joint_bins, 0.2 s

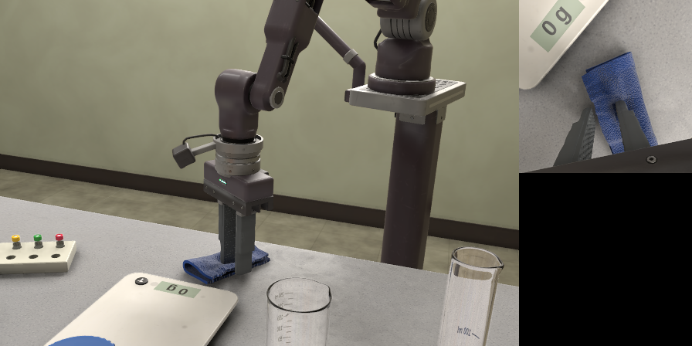R joints -1 65 -2 87 3 28 15, 560 -53 780, 0 -1 -100, -31 -95 1, 30. Camera 1155 401 1175, -78 -54 -32, -58 81 3

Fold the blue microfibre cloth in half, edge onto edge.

128 122 128 131 128 132 128 70
